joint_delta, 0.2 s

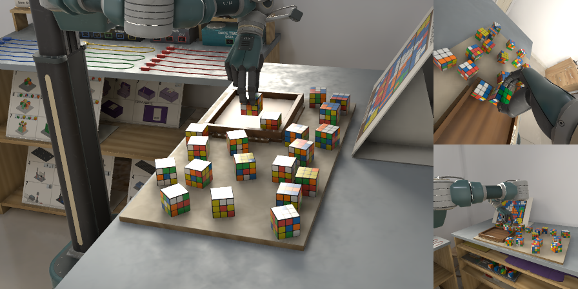R joints 89 29 -99 99 73 -116 155, 514 -125 108, 0 -1 -100, 6 -100 1, 38, tips 15 20 124, 24 73 125, 6 73 125, -11 42 56, -22 42 51. Torso joints 640. Base. Camera 942 -1360 657, -35 82 -46, 93 36 -6

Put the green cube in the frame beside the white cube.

R477497489491478519503485t501511499i500495499m500494499r500500500l500500500 B500500500
